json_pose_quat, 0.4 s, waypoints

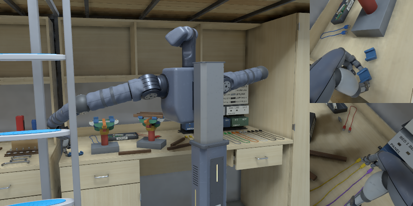R 383 -325 157, -18 20 -96, 96 26 -12, 96, tips 15 -12 123, 21 106 124, 4 106 125, -13 107 122, -28 104 102. L 497 553 21, -1 0 -100, -57 82 0, 15, tips 15 -25 124, 15 -67 125, 6 -44 72, -10 -41 64, -21 -39 58. Base. Camera -1040 752 478, 89 -45 -11, -45 -89 -2
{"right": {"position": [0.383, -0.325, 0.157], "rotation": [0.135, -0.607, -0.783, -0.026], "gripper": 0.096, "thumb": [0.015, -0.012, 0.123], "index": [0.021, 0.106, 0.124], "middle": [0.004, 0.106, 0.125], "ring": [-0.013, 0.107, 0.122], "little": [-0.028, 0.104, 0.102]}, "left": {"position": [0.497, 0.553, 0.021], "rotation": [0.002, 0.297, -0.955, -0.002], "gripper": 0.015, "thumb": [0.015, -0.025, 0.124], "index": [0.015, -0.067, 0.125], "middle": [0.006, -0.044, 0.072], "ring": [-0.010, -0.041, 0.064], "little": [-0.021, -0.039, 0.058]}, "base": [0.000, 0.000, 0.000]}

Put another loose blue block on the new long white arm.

{"left": {"position": [0.497, 0.553, 0.054], "gripper": 0.000, "thumb": [0.015, -0.031, 0.123], "index": [0.016, -0.063, 0.124], "middle": [0.006, -0.044, 0.069], "ring": [-0.010, -0.042, 0.061], "little": [-0.021, -0.040, 0.055]}}
